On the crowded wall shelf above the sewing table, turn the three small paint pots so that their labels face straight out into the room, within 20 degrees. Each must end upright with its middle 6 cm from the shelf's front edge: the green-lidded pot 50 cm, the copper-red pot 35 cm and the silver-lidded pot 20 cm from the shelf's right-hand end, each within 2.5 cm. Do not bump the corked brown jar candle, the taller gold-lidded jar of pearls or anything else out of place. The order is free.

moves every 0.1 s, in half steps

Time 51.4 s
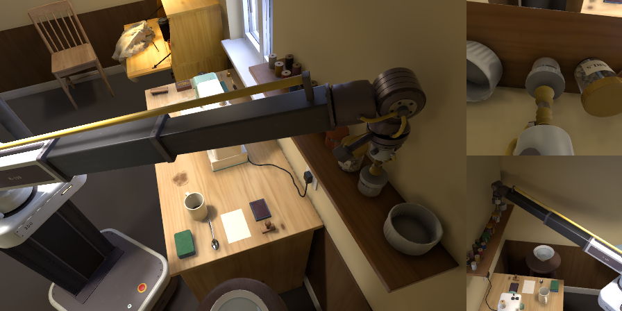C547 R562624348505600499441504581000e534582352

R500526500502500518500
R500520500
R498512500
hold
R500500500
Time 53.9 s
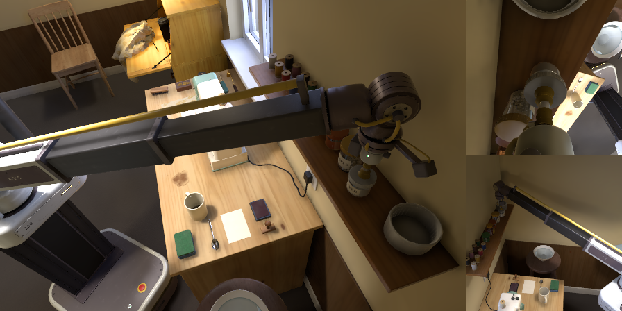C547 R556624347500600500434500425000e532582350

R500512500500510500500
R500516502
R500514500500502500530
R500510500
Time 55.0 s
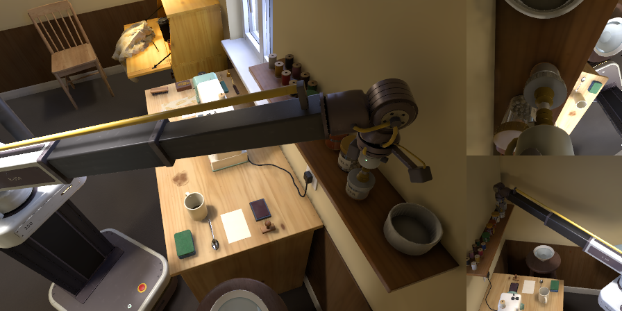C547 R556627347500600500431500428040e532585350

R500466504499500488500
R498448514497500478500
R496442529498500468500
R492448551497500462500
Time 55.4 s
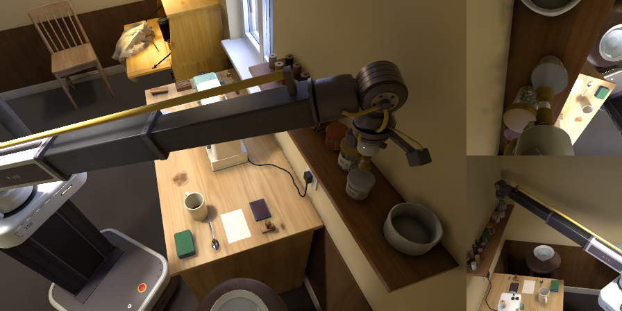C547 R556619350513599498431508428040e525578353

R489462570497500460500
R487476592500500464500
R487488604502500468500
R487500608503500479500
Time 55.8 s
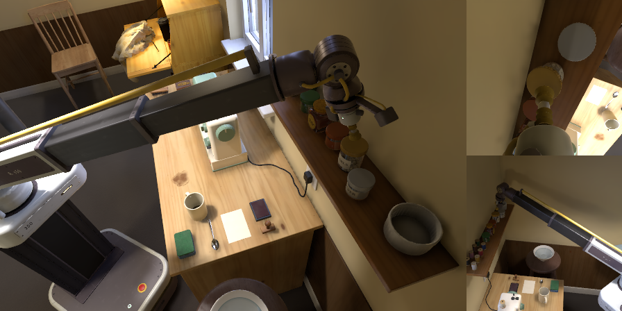C547 R553613364535594498435523428040e511576369

R487508602505500489500
R490512582
R493514553
R497510525502498500500
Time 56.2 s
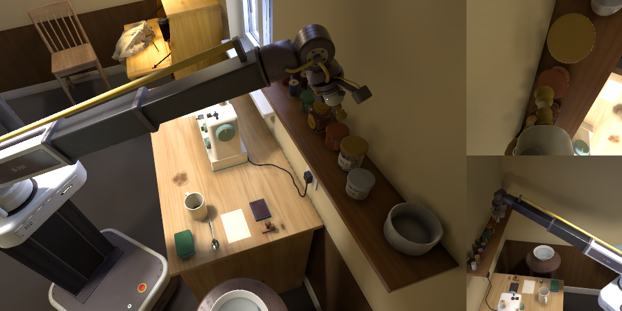C547 R551615383542591500437529428040e507579383

R499504508
hold
hold
R500506500499500508460
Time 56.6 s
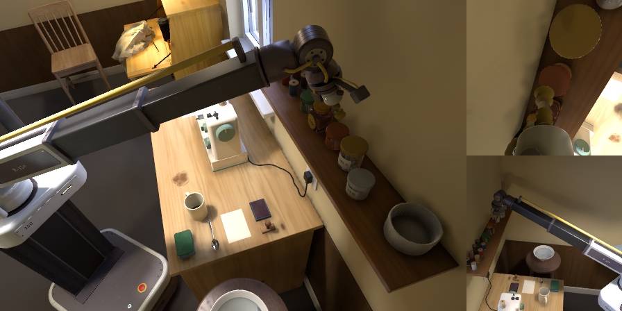C547 R551616385542591501437530428040e507579384

R502514500500500518500
R504522500500500528500
R502526500500500534500
R500528500499500538500
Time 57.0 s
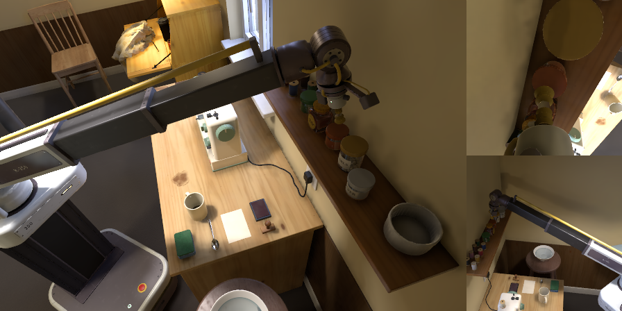C547 R551619384526596500433519428000e514580384

R500528500499500538500
R502528500500500534500
R500528500500500528500
R500524498500500516500
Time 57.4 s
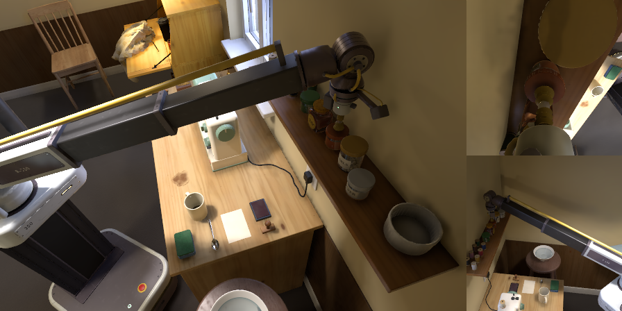C547 R551625385503600500431502428000e526584384

R500518500
R500510500
hold
R500500500
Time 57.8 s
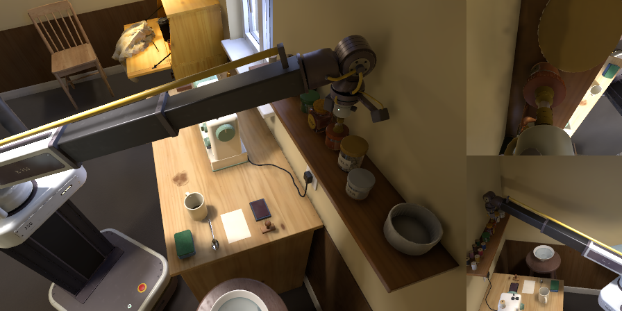C547 R551627384500600500431500428000e527585384

R498492498500504500500
R488484498500516500500
R475480493500530500500
R467486490500538500500
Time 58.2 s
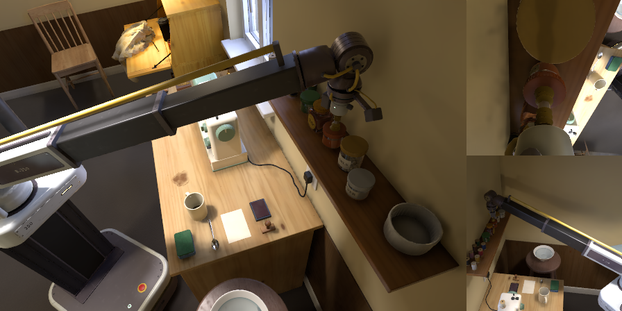C547 R548625384500600500421500438000e525583383

R468492490500544500500
R481498494500562500500
R492498497500582500500
R500500498500598500500
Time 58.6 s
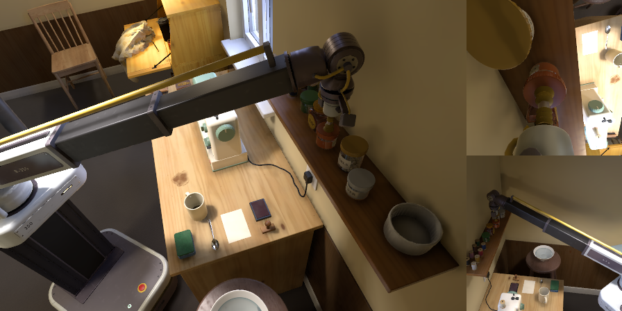C547 R545624383500600500404500472000e521583382

R500500500500606500500
R500500500500612500500
R500498500500612500500
R500498500500612500500
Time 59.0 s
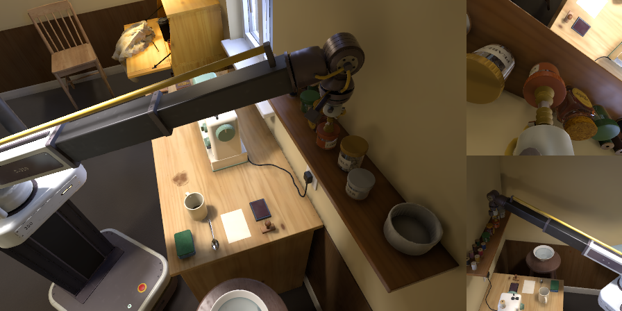C547 R545624382500600500415500553000e521583382

R500498500500612500500
R500500500500612500500
R500500500500612500500
R500498500500612500500
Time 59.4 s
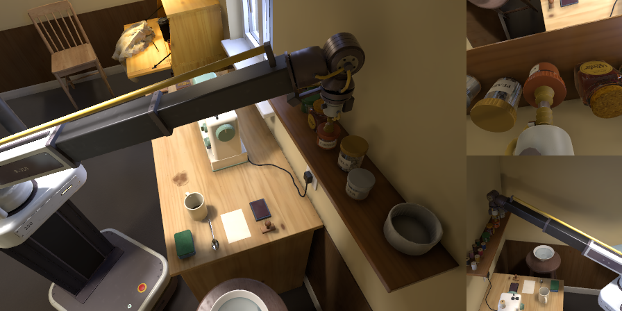C547 R545624382500600500476500597000e521583382

R500498500500612500500
R500498500502612500500
R498500500502608500500
R498500500500592500500
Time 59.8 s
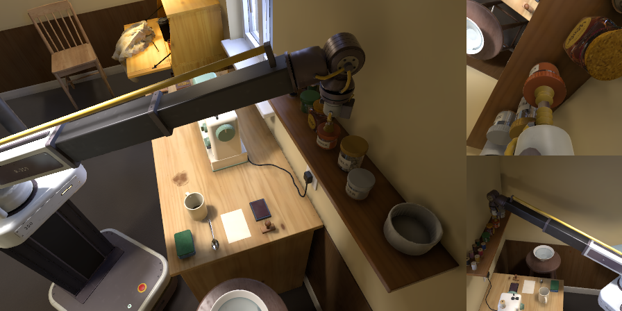C547 R545624383500600500549500587000e521583382

R500498500500568500500
R500498500500538500500
hold
hold
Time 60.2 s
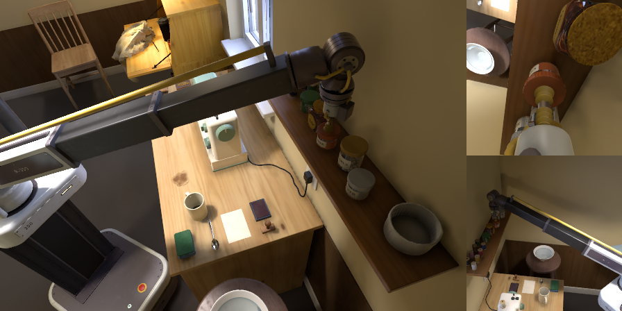C547 R545624383500600500568500573000e521583382

hold
R500506500
R500512500
R500514500
R500512500500500500530
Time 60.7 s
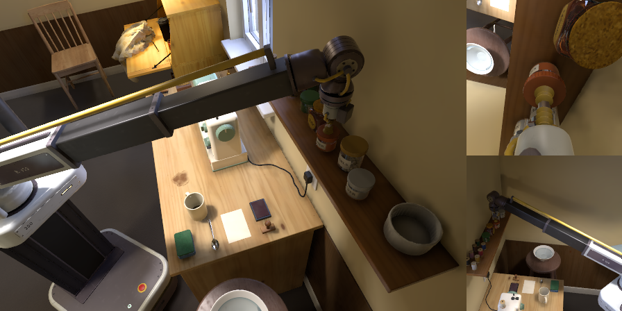C547 R545626383500600500568500573000e521584382

R498508500
R500504500
hold
hold
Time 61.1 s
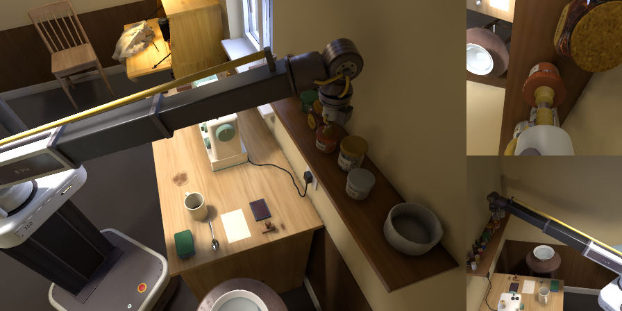C547 R545627383500600500568500573040e521585382

hold
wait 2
R500486500500496496500
R498472502499492492500
R497460506498482486500
